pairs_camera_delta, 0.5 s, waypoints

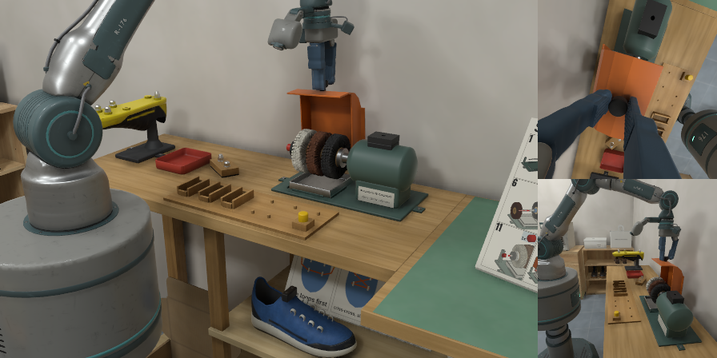R 123 -227 1411, 7 94 34, -57 32 -76, 26. Base. Camera 569, -3 -93 -37

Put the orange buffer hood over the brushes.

position x=-2 y=+16 z=+7 rotation rx=+0.4 ry=-0.1 rz=+0.0 grip=-26 | base forward=+0 left=+0 turn_left=+0.0
